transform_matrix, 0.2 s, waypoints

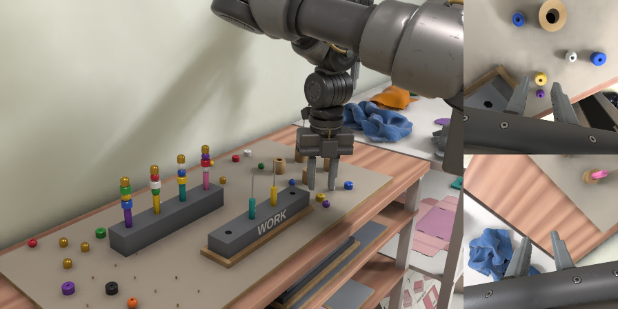R 519 -239 187, 0 0 -100, 58 81 0, 30. L 399 63 53, -1 0 -100, -72 -70 0, 32. Base. Camera -70 906 521, 60 -70 -39, -76 -65 0
right matrix: -0.814 0.581 -0.004 0.519 0.581 0.814 0.005 -0.239 0.006 0.001 -1.000 0.187; gripper: 0.030
left matrix: 0.696 -0.718 -0.008 0.399 -0.718 -0.696 0.005 0.063 -0.009 0.002 -1.000 0.053; gripper: 0.032
base: 0.000 0.000 0.000

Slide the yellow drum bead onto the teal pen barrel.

right matrix: -0.814 0.581 -0.004 0.519 0.581 0.814 0.005 -0.240 0.006 0.001 -1.000 0.187
left matrix: 0.696 -0.718 -0.007 0.399 -0.718 -0.696 0.004 0.063 -0.008 0.002 -1.000 0.051
